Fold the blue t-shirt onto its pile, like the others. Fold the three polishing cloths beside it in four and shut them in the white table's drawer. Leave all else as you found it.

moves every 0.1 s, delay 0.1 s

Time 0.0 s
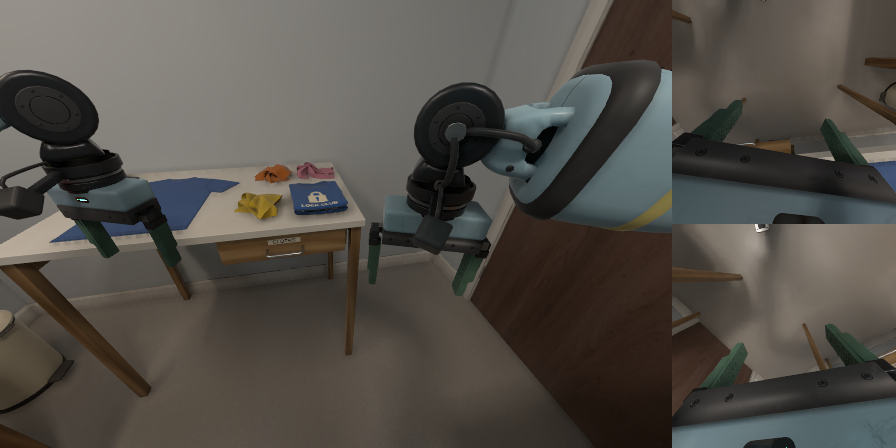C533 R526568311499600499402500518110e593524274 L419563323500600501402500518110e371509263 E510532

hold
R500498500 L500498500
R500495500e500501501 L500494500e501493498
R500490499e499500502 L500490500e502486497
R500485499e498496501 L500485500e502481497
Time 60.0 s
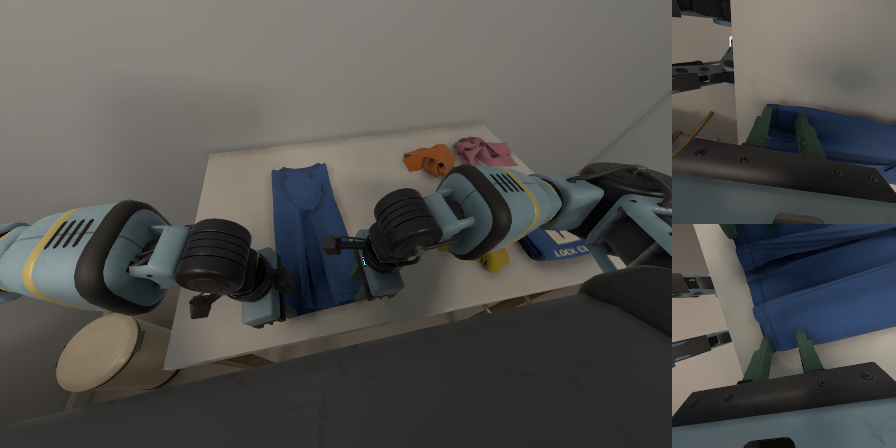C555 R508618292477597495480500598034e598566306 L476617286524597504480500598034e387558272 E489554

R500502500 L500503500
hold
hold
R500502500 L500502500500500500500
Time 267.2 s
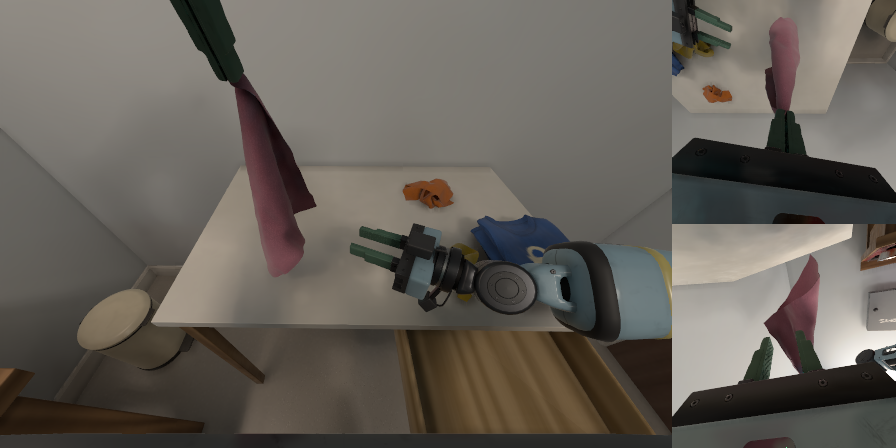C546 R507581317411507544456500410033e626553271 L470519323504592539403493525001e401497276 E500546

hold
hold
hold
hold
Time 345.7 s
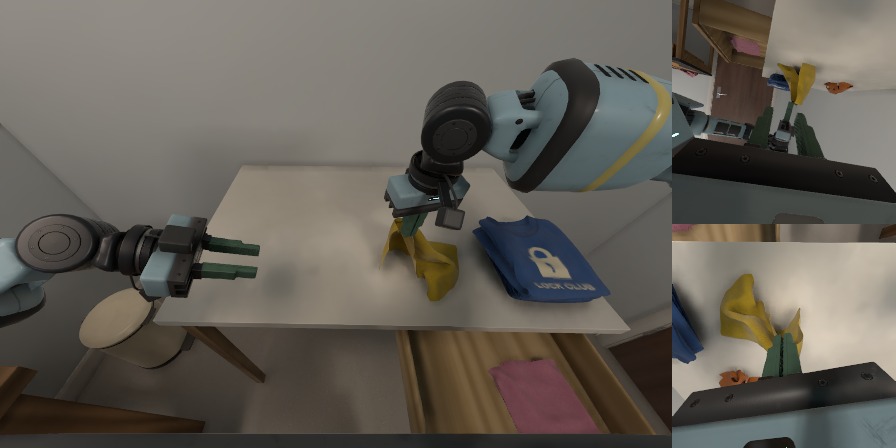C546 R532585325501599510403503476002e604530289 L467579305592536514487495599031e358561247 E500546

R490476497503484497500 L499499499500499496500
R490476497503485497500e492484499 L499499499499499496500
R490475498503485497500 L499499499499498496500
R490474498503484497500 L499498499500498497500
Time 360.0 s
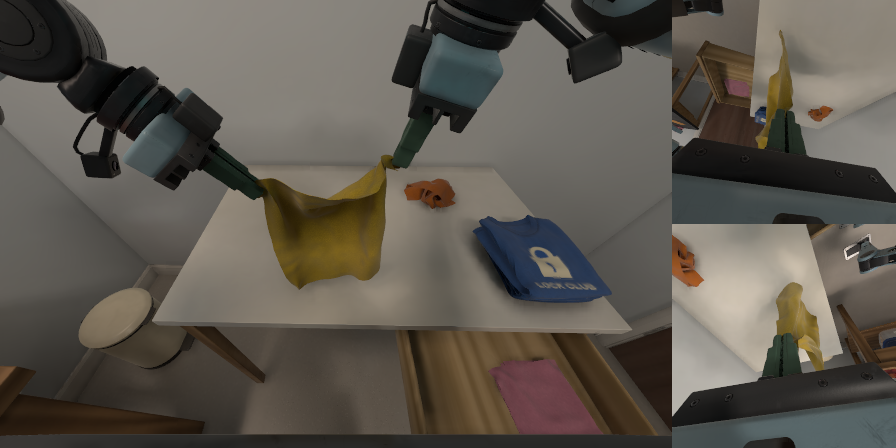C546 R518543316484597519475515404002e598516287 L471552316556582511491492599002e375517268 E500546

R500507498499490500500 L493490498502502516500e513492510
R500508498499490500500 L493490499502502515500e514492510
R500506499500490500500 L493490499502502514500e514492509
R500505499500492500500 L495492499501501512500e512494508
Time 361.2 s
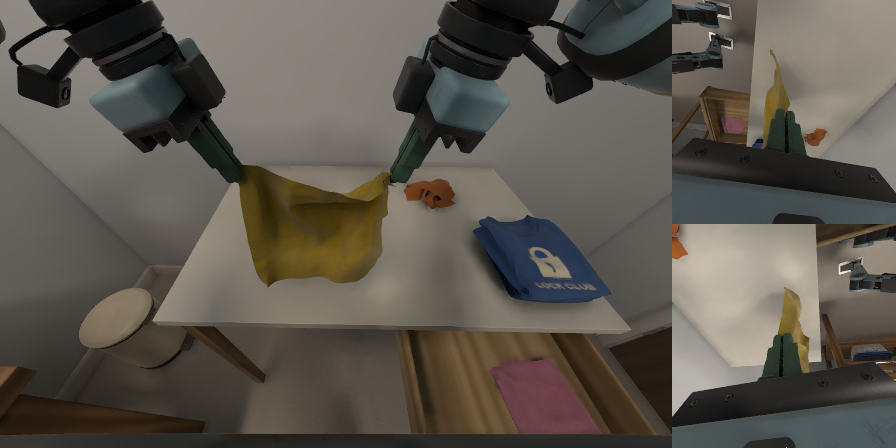C546 R518547315480597514497514401002e600521288 L466545316526596514499486599002e385511275 E500546

hold
hold
hold
hold
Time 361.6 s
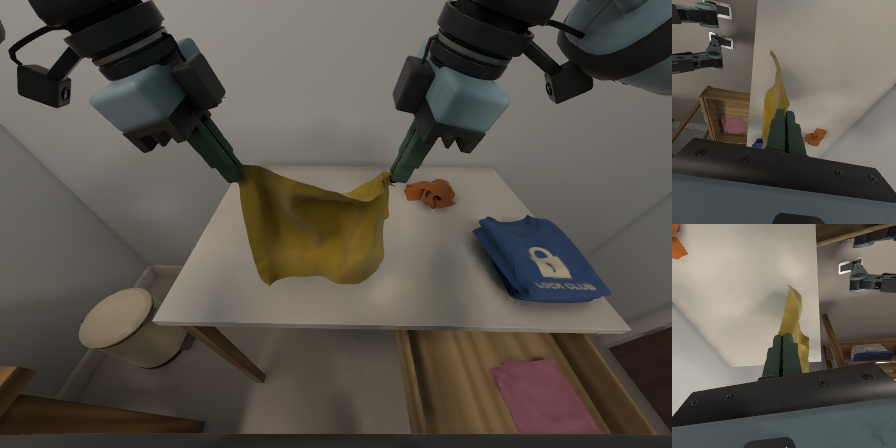C546 R518547315480597514497514401002e600521288 L466545316526596514498486599002e385511275 E500546

hold
hold
hold
hold
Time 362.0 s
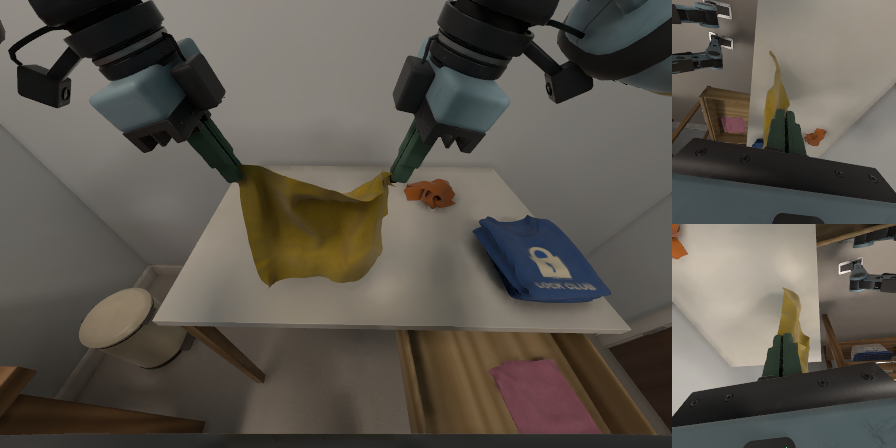C546 R518547315480597514497514401002e600521288 L466545316526596514498486599002e385511275 E500546

hold
hold
hold
R501499497 L499500497
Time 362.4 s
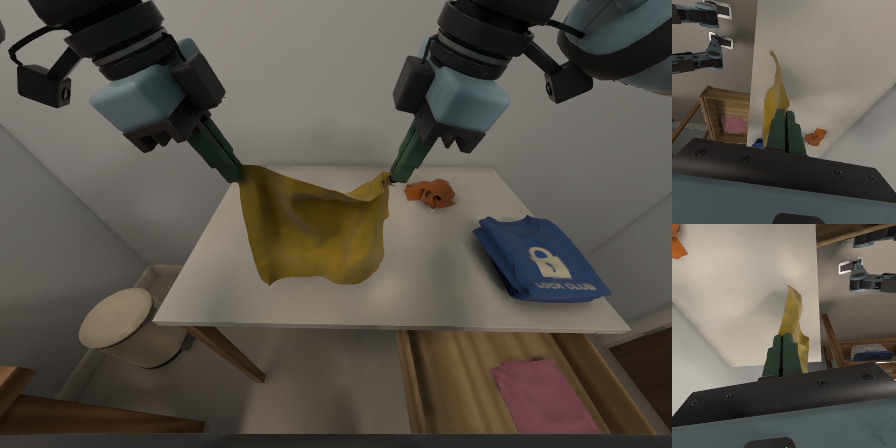C546 R518547315480597514497514401002e600521288 L466545316526596514498486599002e385511275 E500546

R503499494 L497500495
R505499491499500500500 L495500492499501500500
R506499489 L494500489
R506500489499500500500 L494500489
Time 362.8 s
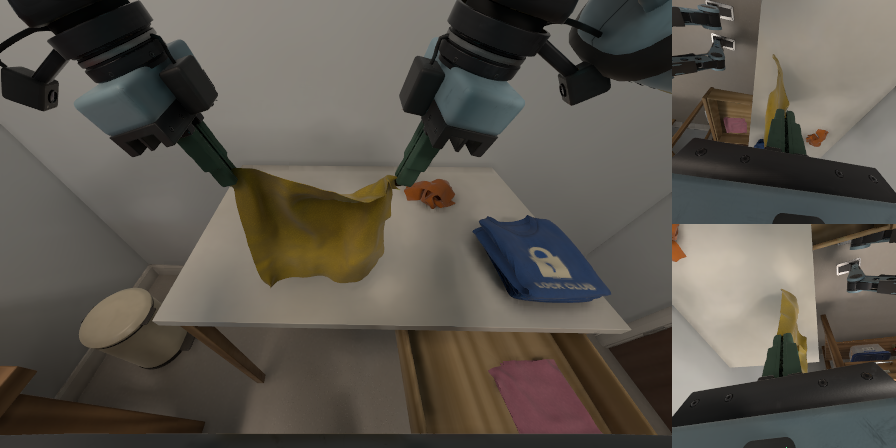C546 R520547312480597513497513401002e601521288 L464546313526596513499487599002e383512274 E500546

R506500489 L494500489e493506496
R505499491499499500500 L495500491499500500500e495507499
R504499493 L496500494e496508501
Le498504501
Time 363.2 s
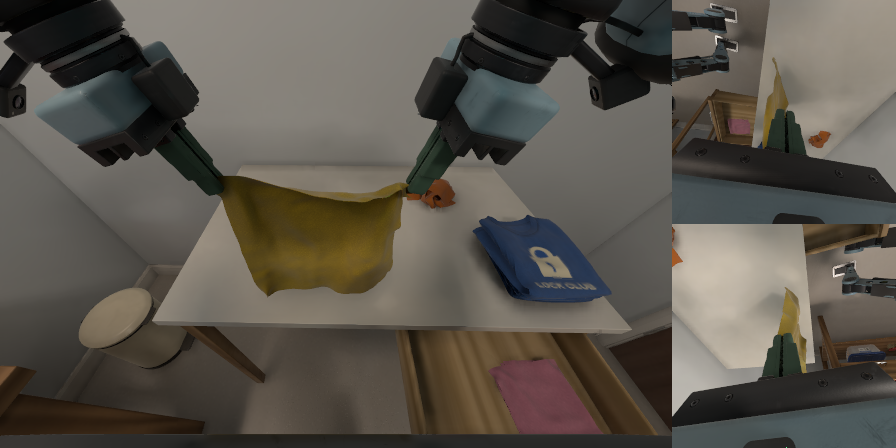C546 R522546308479597512498512401002e604521286 L462545309526596512499488599002e380514272 E500546

hold
L500500500
hold
hold
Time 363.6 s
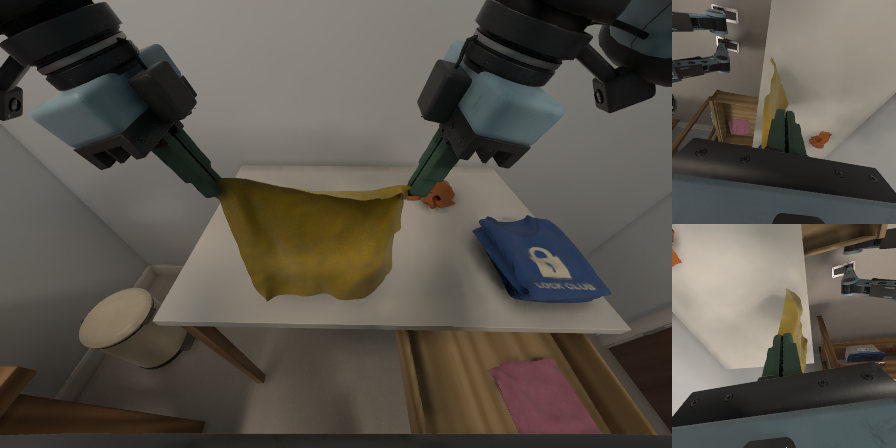C546 R523547308479597512498512401002e605521286 L462546308526596512499488599002e379515272 E500546

hold
hold
hold
hold
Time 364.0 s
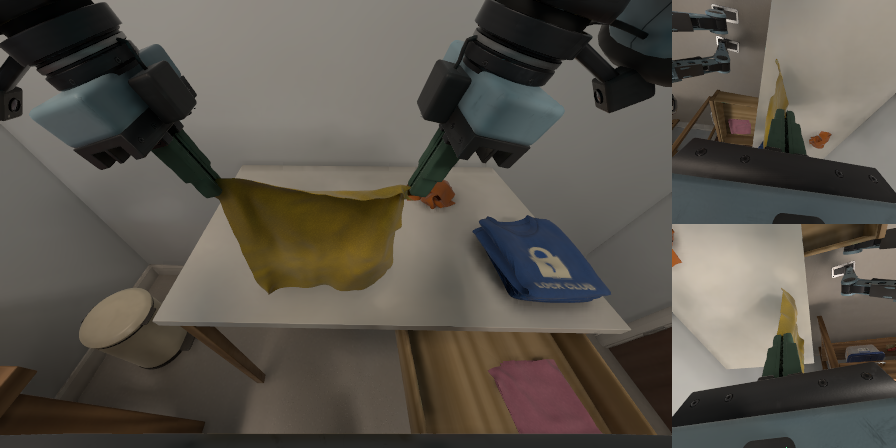C546 R523547308479597512498512401002e605521286 L462546308526596512499488599002e379515272 E500546

hold
hold
hold
hold
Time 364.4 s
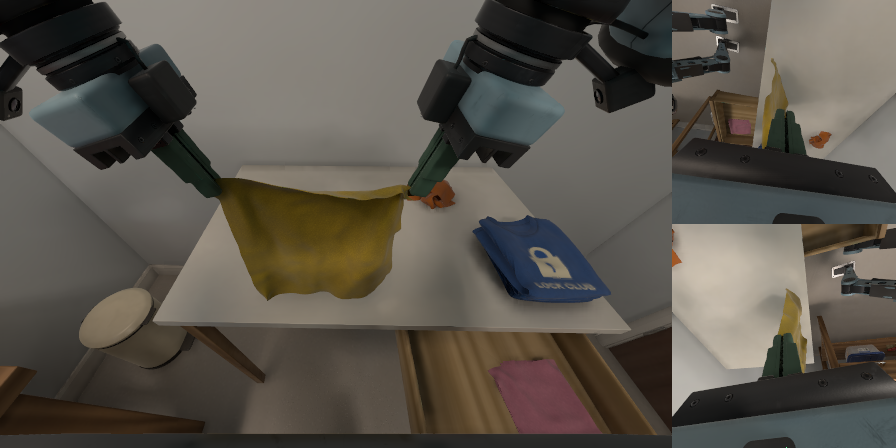C546 R523547308479597512498512401002e605521286 L462546308526596512499488599002e379515272 E500546

hold
hold
hold
hold
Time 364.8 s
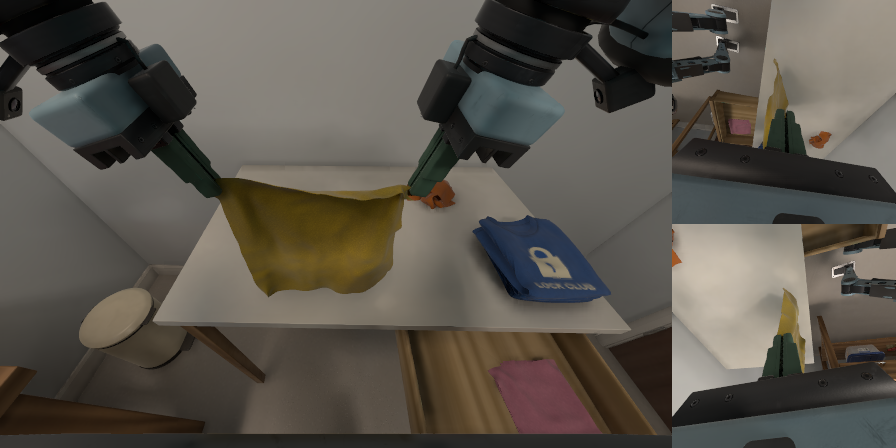C546 R523547308479597512498512401002e605521286 L462546308526596512499488599002e379515272 E500546

hold
hold
hold
hold
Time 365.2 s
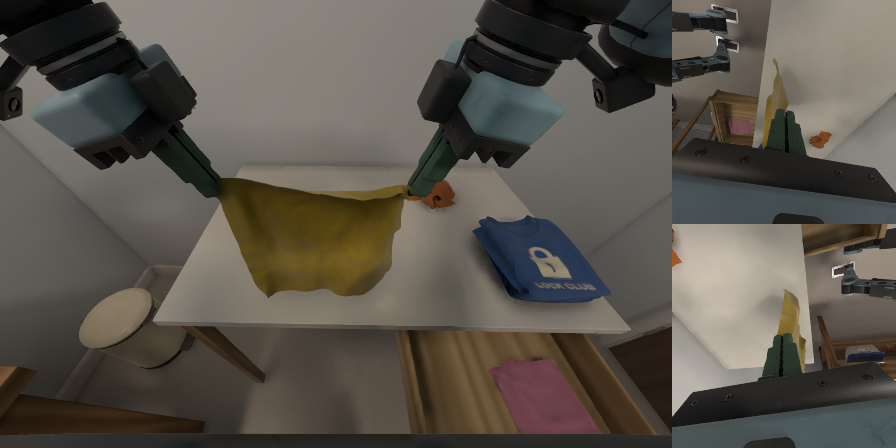C546 R523547308479597512498512401002e605521286 L462546308526596512499488599002e379515272 E500546

hold
hold
hold
hold
hold
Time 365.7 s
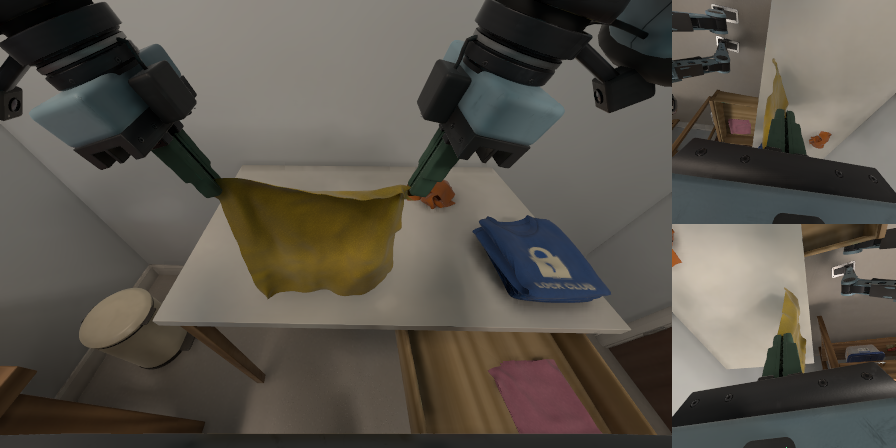C546 R523547308479597512498512401002e605521286 L462546308526596512499488599002e379515272 E500546

hold
hold
hold
R501500494500500501500 L499501494
R502501487 L498503487
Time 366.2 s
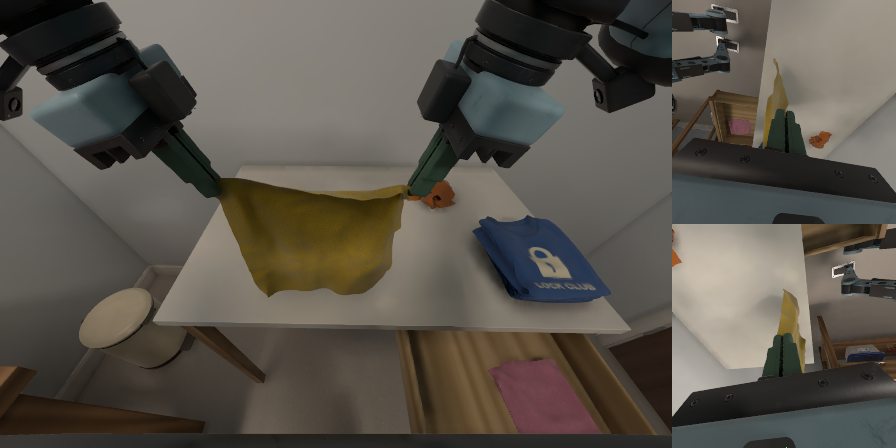C546 R523547307479597512498512401002e605521286 L461546308526596512499488599002e379515272 E500546

R502502480499500502500 L497506480499500500500
R502503476498500502500 L497509475
R502506475498500502500 L498513475498501500500
R501510477 L499516477
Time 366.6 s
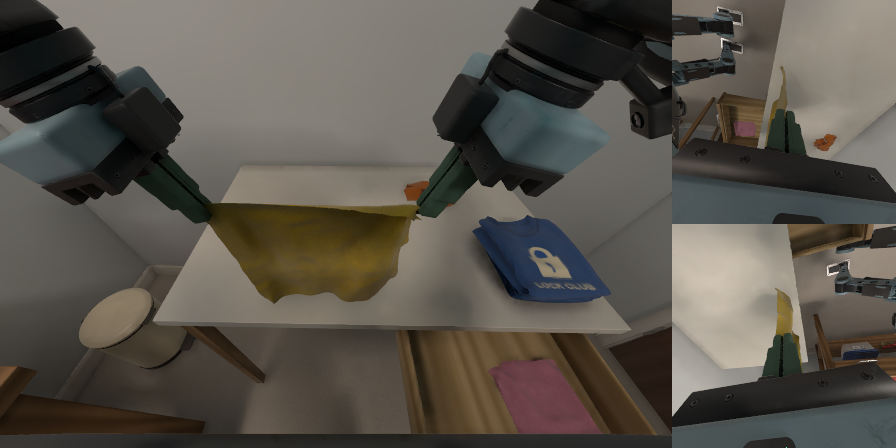C546 R524548298477597511498511401002e608522284 L460549299526596511499489599002e376517269 E500546

R501516480498500501500 L499519480498500501500e493504494
R500521484497499500500e506507498 L499521483497500500500e494504494
R500526490497499500500e505509499 L500524489497501500500
R500527495498500500500 L500526495498501500500
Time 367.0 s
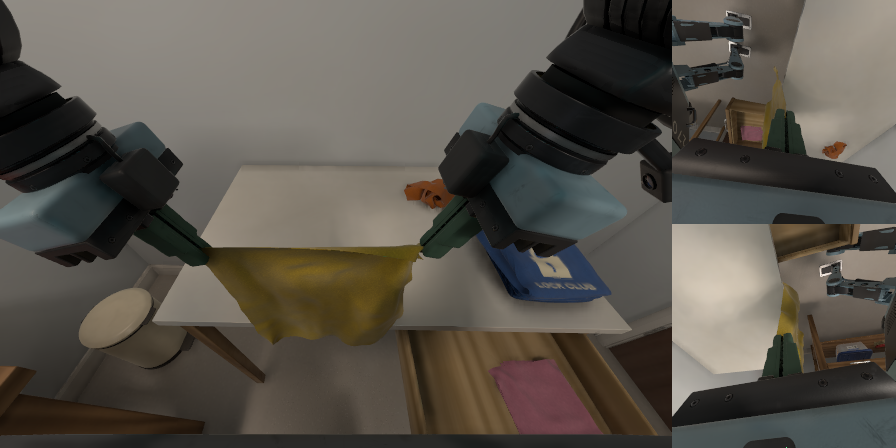C546 R524555290476597508498508400002e611524282 L460558290526596507500492600002e373519266 E500546

R500528500498500500500 L500527500498500500500
R500528503497500500500 L499528502498500500500
R500528504497499500500 L500528504498501500500
R500527506498499500500 L500527506497501500500
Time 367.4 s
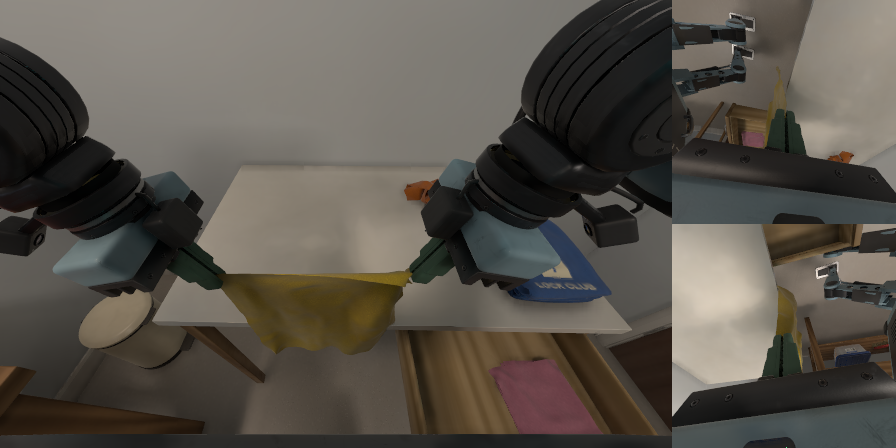C546 R524568290476597504498504400002e612531283 L460570290526596504500496600002e372524268 E500546

R500524512498500500500 L500524510497500500500
R501521518497500500500 L500521515497500500500
R501518521497500500500 L500519518e505507508
R501517522498500500500 L500517520498500500500e506504508
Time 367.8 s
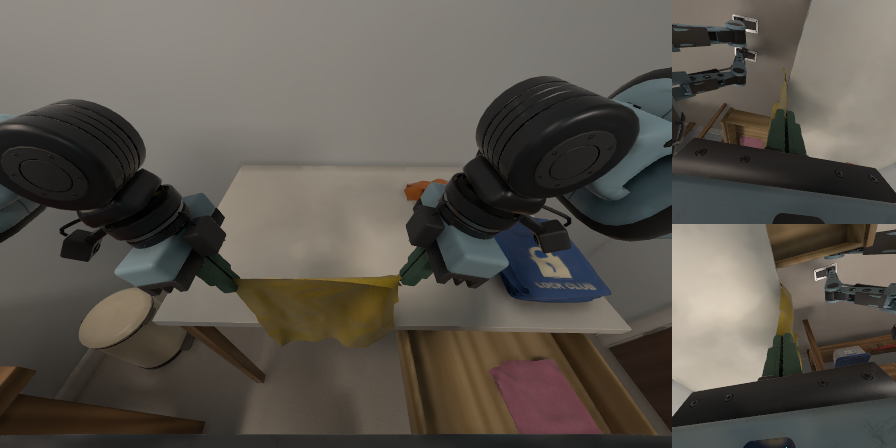C546 R524578296475597500499500400002e613538284 L460581296526597499501500600002e372530271 E500546

R500516523498499500500 L500515520498500500500
R500516523498499500500 L500515520498500500500
R500515523499500500500e495506504 L500515521498501500500
R501515523499500500500e495506504 L500515522
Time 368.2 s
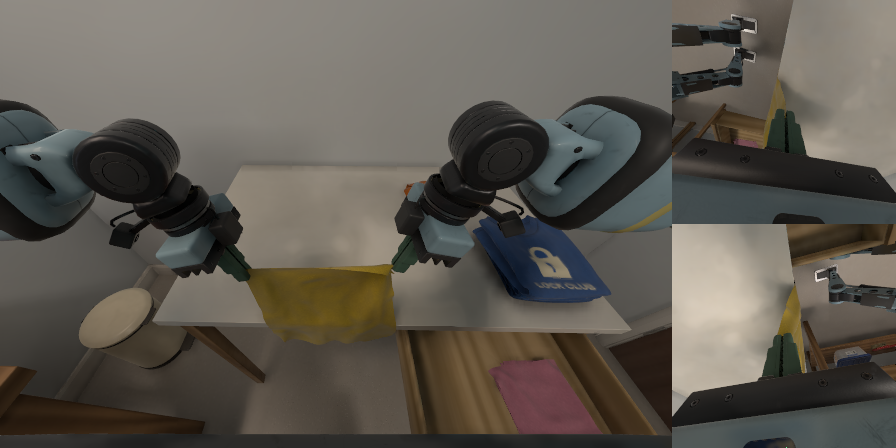C546 R524586306475597497500496400002e611543286 L460588305526596496501504600002e375533275 E500546

R501515524498500500500e493506505 L500514521499500500500
R501515524 L500513522498500500500
R500514524499500500500 L500513523
R500514524499500500500 L500513522499500501500
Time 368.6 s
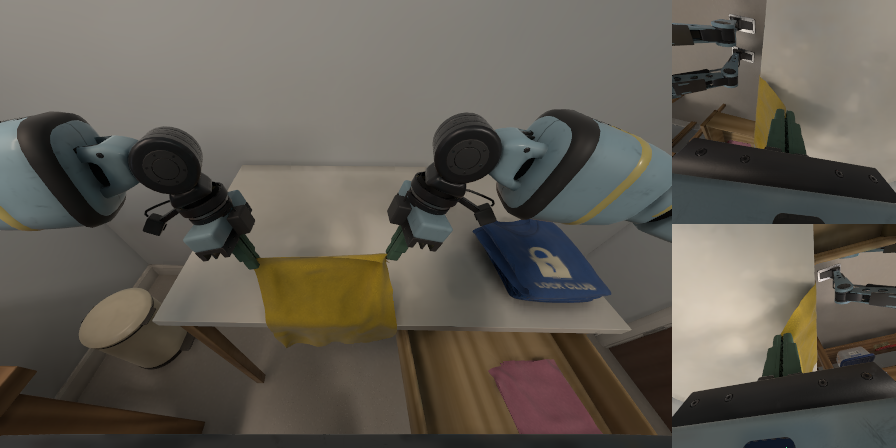C546 R524593317475597494500494400002e609546288 L460594315526596493502507600002e379536279 E500546

R501513525499500500500 L500512523499500501500
R501513525499500500500 L500512523499500500500
R501513525499500500500 L500512523499500500500e512504510
R500512525499500500500 L500511524499500500500
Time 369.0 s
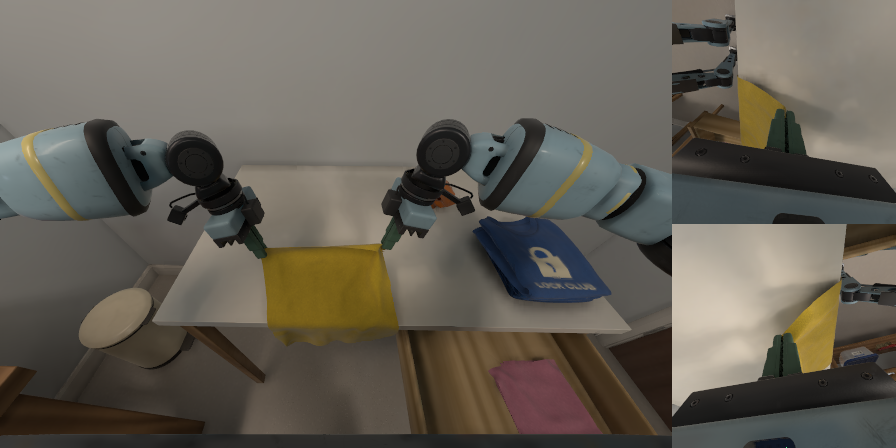C546 R524599328475597492500491400002e604550291 L460599325526596491502509600002e383540284 E500546

R501512525499500500500 L500510524499500500500
R501511526499500500500 L500511524499500500500
R500510526 L500510525
R500511526 L499510526
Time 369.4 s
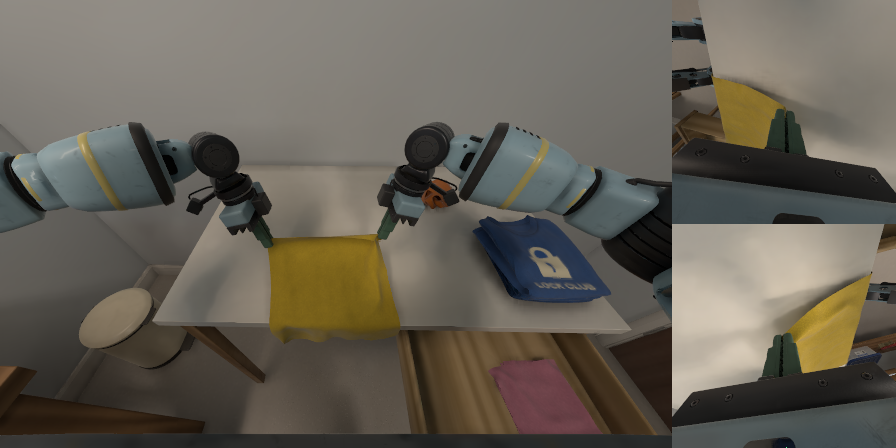C546 R524604339475596489500489401002e598553294 L460604336526596489502511599002e390543289 E500546

R501510526e482501508 L500510526
R501509527e481500508 L500509526
R501509527e479501508 L500508526e519504510
R501509527 L500509526e522504511
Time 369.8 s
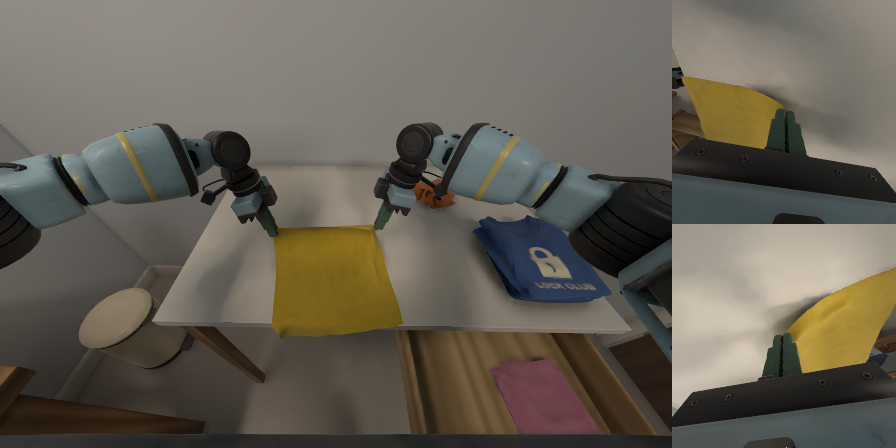C546 R524609351475596489500489401002e590554297 L460608347526596489502511599002e397546293 E500546

R501508528 L500508527
R501509527 L499508527
R500507527501500499500 L500507527
R501506526 L500506525
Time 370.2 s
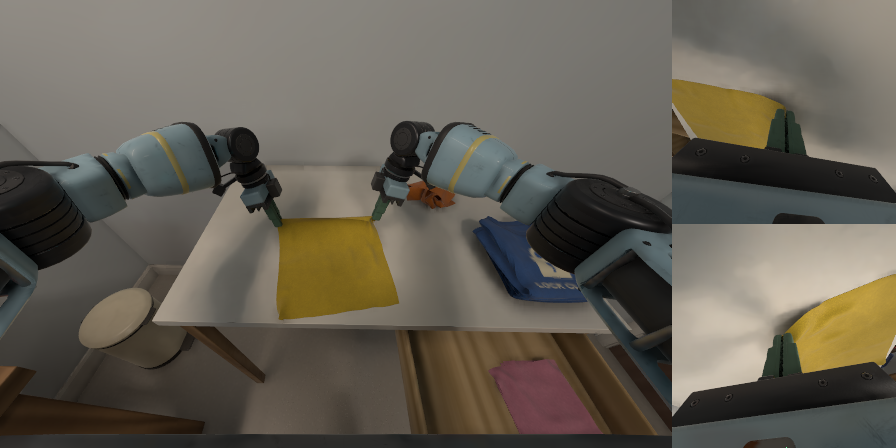C546 R524613362475596489501489401002e578555300 L461611359526596489502511599002e408549298 E500546

R501505522 L500505521
R501503517 L500504516
R501501510 L499502509
L499501503
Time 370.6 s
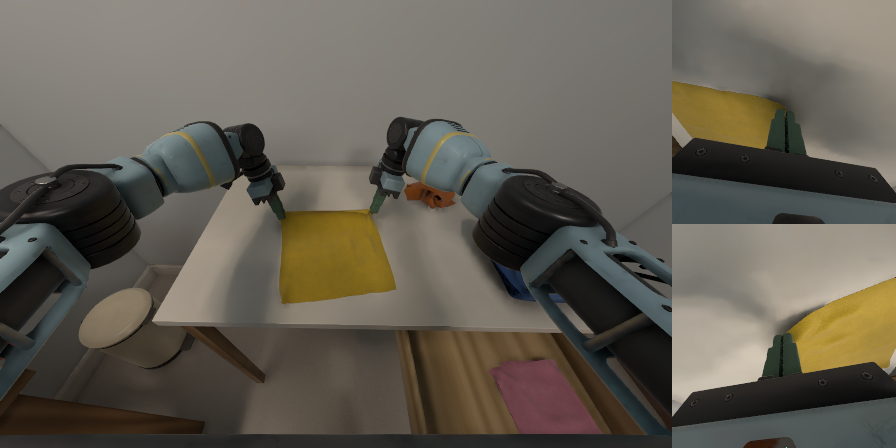C546 R524615371475596489501489401002e559555302 L461613367526596489502511599002e420552301 E500546

hold
hold
hold
R500502501501499499500
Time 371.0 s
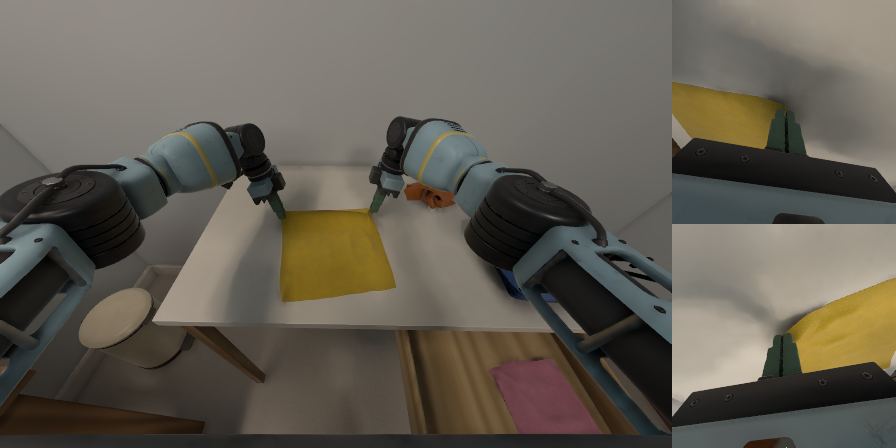C546 R524615371475596490501490401002e556555302 L461613368526596489502510599002e421553301 E500546

R500504501502498499500
R500505501503497498500
R500506501504497498500
R499507501505496498500
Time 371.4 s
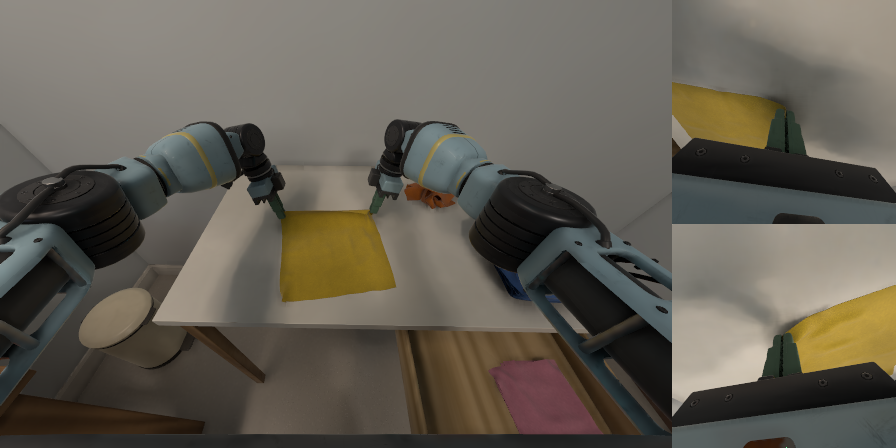C546 R524616372478597492504493400002e558555302 L461613368526596489502510599002e421553301 E500546

R499507501505496498500
R498507501505496498500
R498507501504496498500
R499506501503497498500
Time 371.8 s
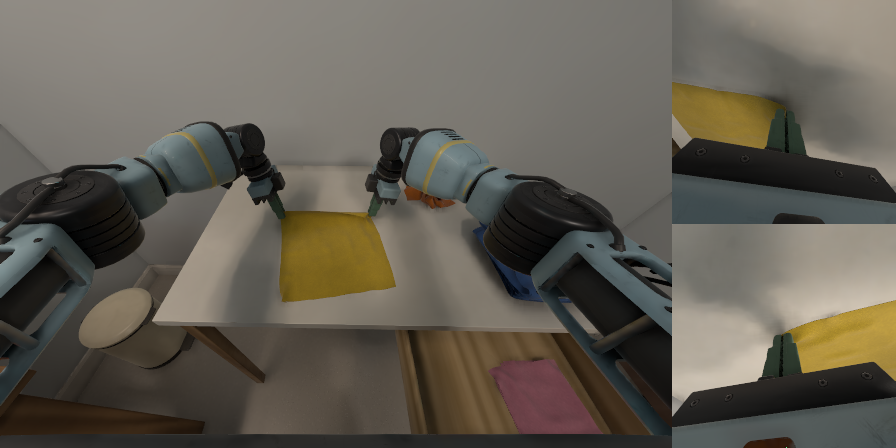C546 R524619372481598499510501400002e564557302 L461613368526596489502510599002e421553301 E500546

R499504501502498499524
hold
R500500501501500500500
hold
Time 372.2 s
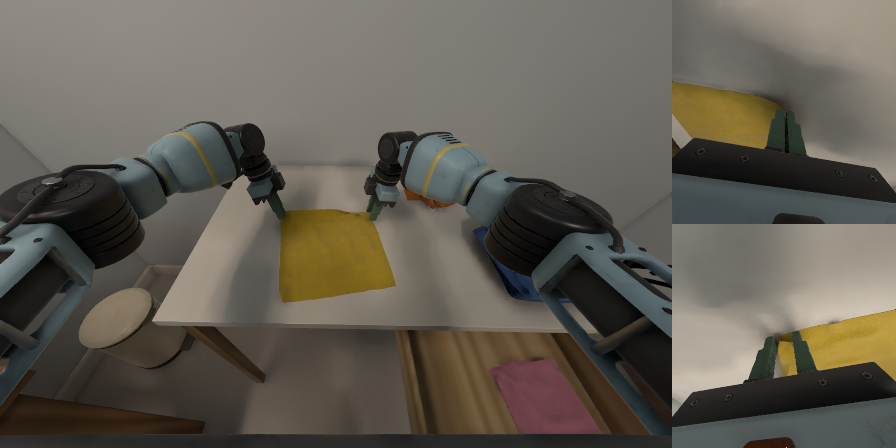C546 R523621372482598501512503401026e564558302 L461613368526596489502510599002e421553301 E500546

hold
R500496500501500500500
R501493499502500499500
R502489499503500499500
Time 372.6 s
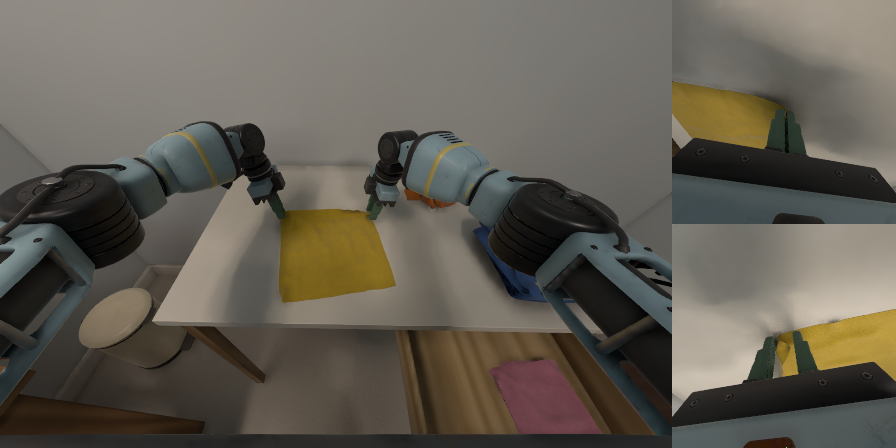C546 R523620373483598502512505401026e566558302 L461613368526596489502510599002e421553301 E500546

R502487499504500500503
R502485499504500499500e517489498
R502485499504500499500e514488499
R501488499504500499500
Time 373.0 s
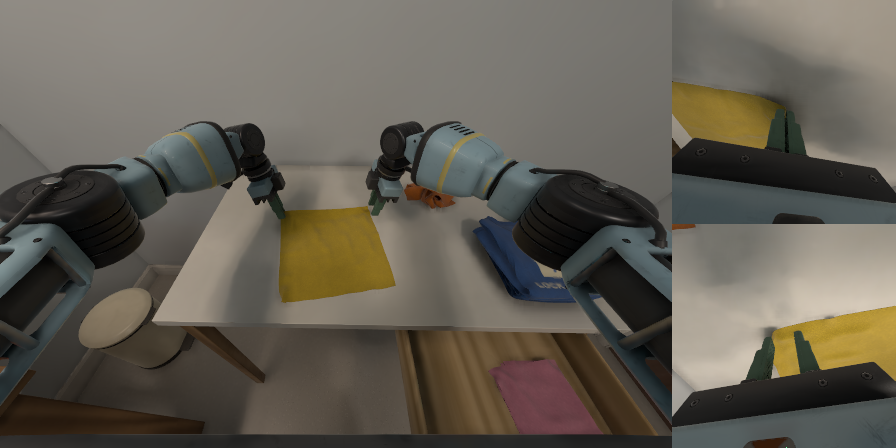C546 R524614372484598509512511401029e572554301 L461613368526596489502510599002e421553301 E500546

R502492499
R501496500501500500500
hold
hold
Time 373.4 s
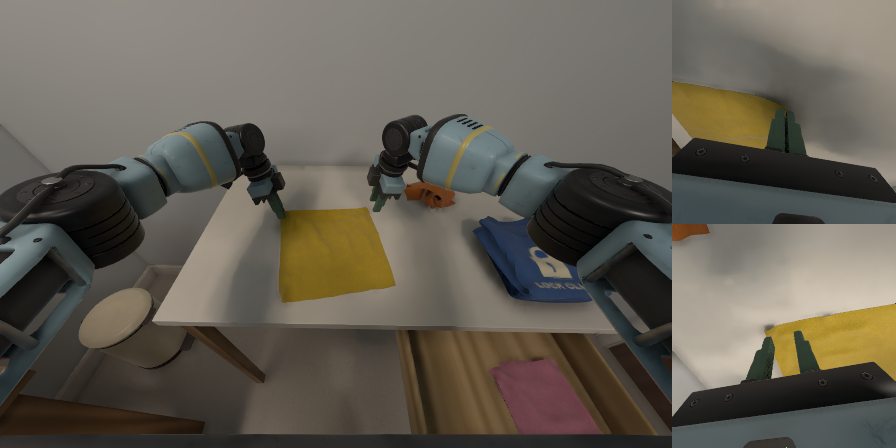C546 R525611372485598512512514402029e576552301 L461613368526596489502510599002e421553301 E500546

hold
R499502501499502502500
R498503502498504503500
R496504504498507505500
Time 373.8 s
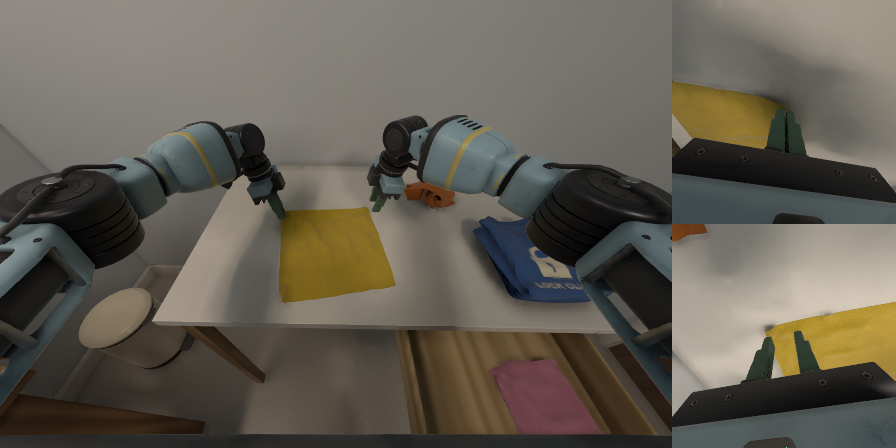C546 R525611372483598511510513401029e576552301 L461613368526596489502510599002e421553301 E500546

R495504505498509506500
R496505505497510507500
R496506505497510507500
R496506505497510507500
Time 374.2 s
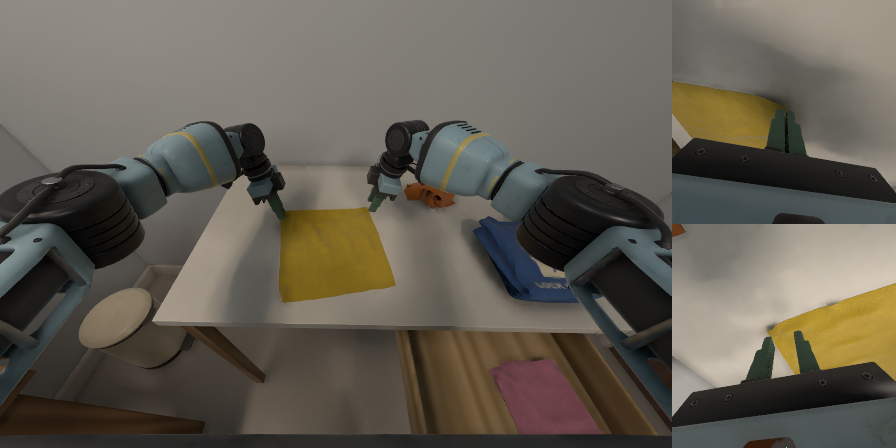C546 R523613374476596510495509401029e574555301 L461613368526596489502510599002e421553301 E500546

R496506505497510508500
R497510505497509508500
R497512505498509508500
R497510505499507507500
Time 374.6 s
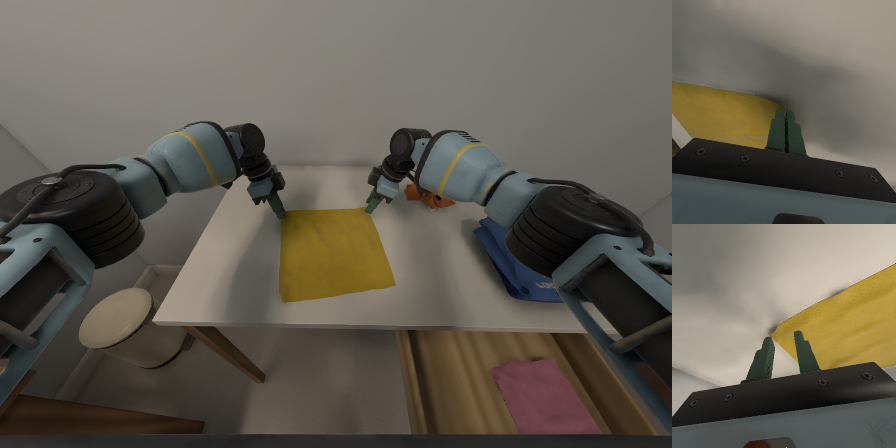C546 R521617377466594510480503402029e572558301 L461613368526596489502510599002e421553301 E500546

R499508503499505505500
R499504502
hold
hold
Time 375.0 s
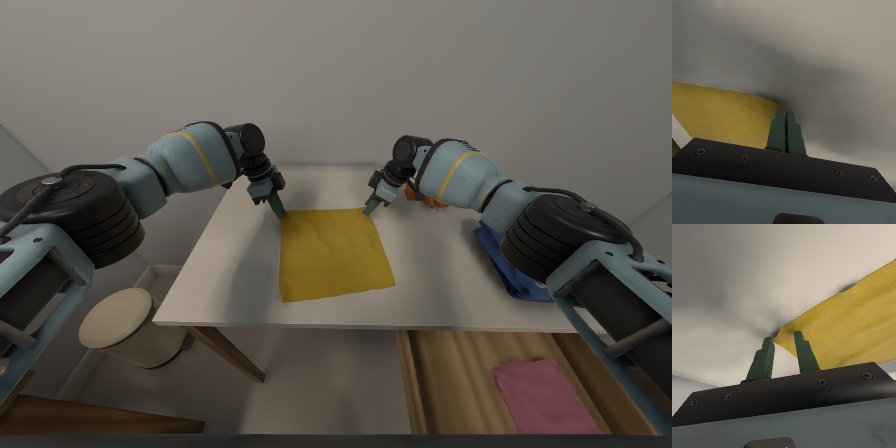C546 R521620378461591511473500404029e572561301 L461613368526596489502510599002e421553301 E500546

hold
R500501501
R500502502
R500502502
R501501502
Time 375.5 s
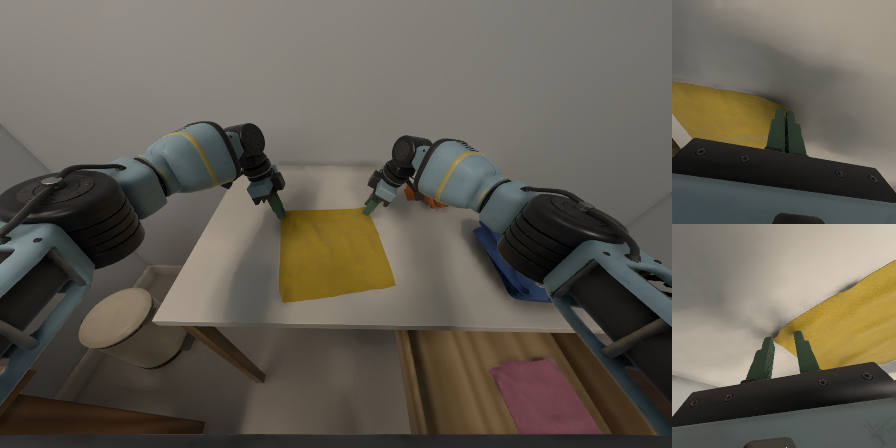C546 R520620378461591511474500404029e571561301 L461613368526596489502510599002e421553301 E500546

R500501501500500501500
hold
hold
hold
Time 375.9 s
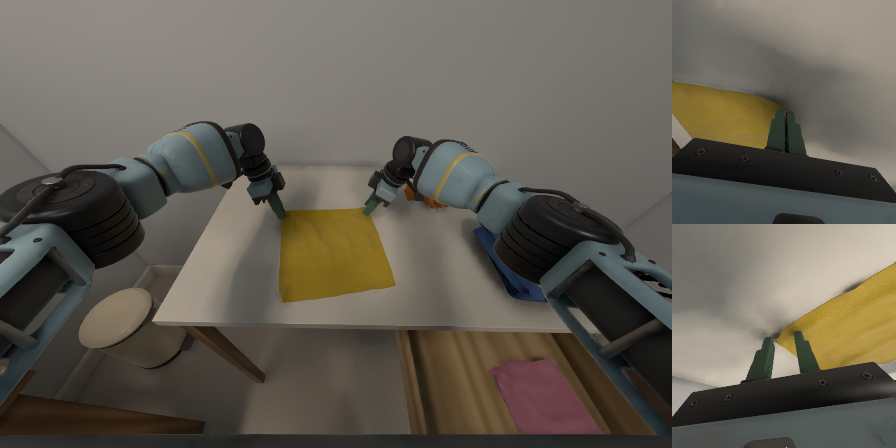C546 R521621379460591511473500404029e570562301 L461613368526596489502510599002e421553301 E500546

hold
R500501500
R499502500
R499503500
R499503500
R499502501
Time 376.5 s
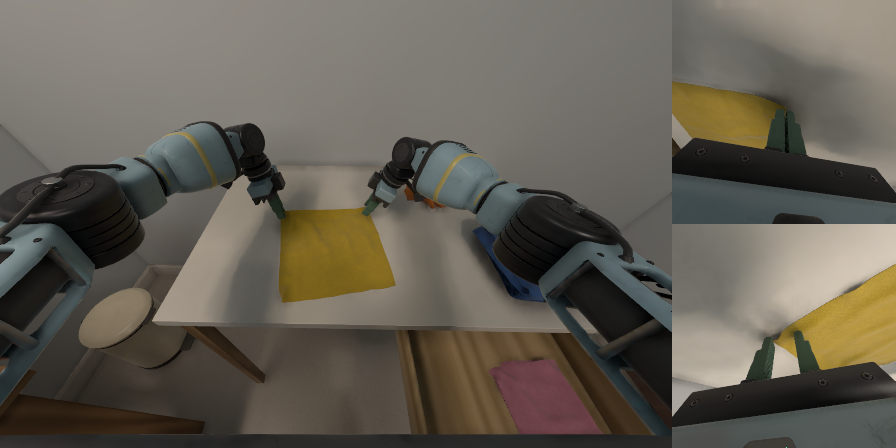C546 R520621379460591511473500404029e569562301 L461613368526596489502510599002e421553301 E500546

R499502501
R499503500
R499503500
R499504500
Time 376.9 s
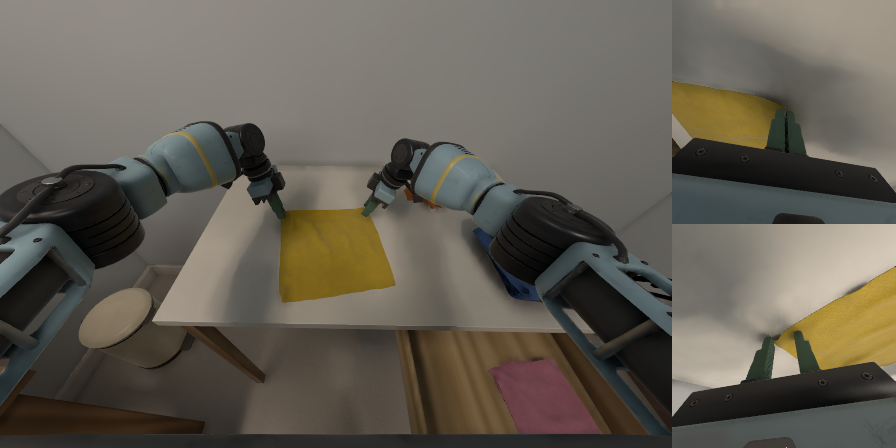C546 R520622379460591511474500404029e568562301 L461613368526596489502510599002e421553301 E500546

hold
hold
R499504500500500499494
R499503499
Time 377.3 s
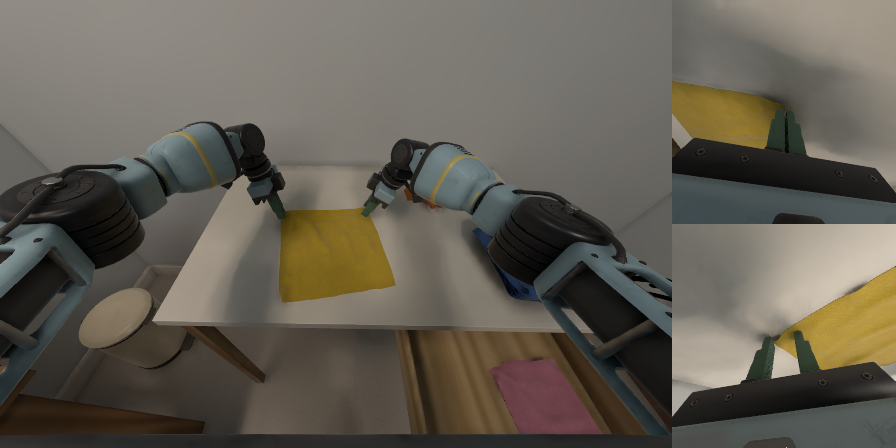C546 R520622379460591511473500404029e568562301 L461613368526596490502510599002e421553301 E500546

R499503497500500500490
R499504497
R499504498500500500495
R499504497
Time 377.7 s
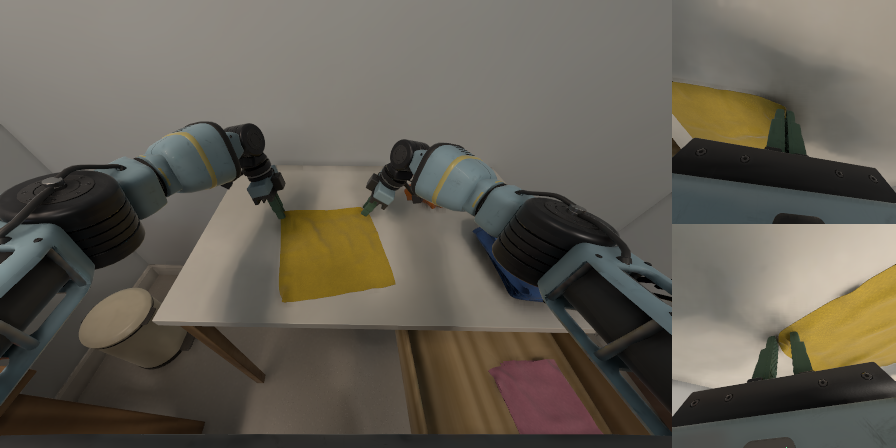C546 R519622378460591511474500404014e569563301 L461613368526596489502510599002e421553301 E500546

R500504497499500500496
R500504497
R500504497500500499495
R499504497
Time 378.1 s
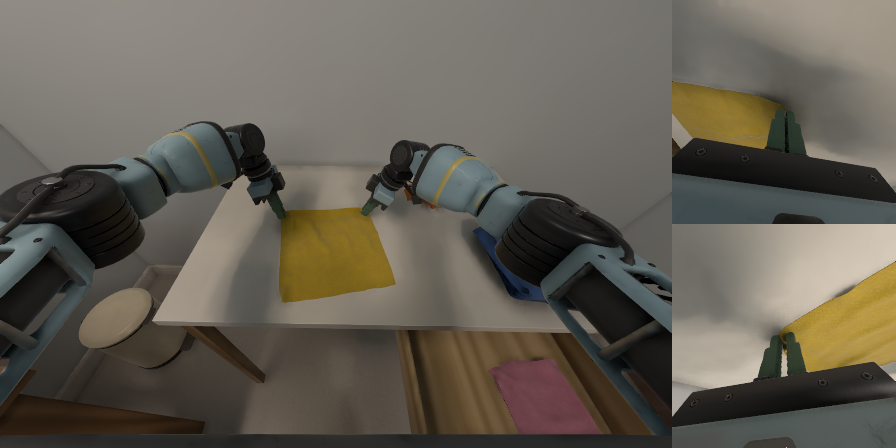C546 R519622377460591510474500404003e571563301 L461613368526596489502510599002e421553301 E500546

R500504498
hold
hold
hold
R500501497499497500500 L501499499501498500500
